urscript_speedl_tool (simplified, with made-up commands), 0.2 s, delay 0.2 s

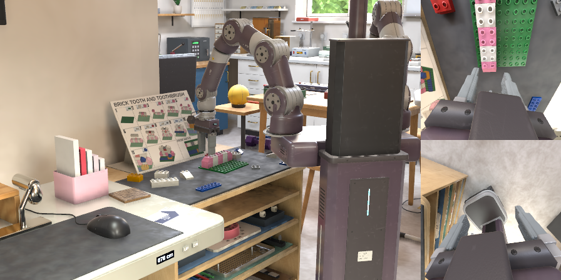R 613 463 2108, 0 100 -1, 99 0 -17, 94. L -15 514 2047, 0 100 1, 64 0 -77, 48. Base. Camera 1319, 0 23 97, 100 0 0

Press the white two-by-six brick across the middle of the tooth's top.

right: speedl(in_tool([0.000, 0.000, 0.000, 0.00, 0.00, 0.00]), a=5)
right: rq_move(0)
left: speedl(in_tool([-0.281, 0.107, 0.016, 0.01, 0.00, 0.49]), a=5)
left: rq_move(125)
set_base([0.000, 0.000, 0.00])
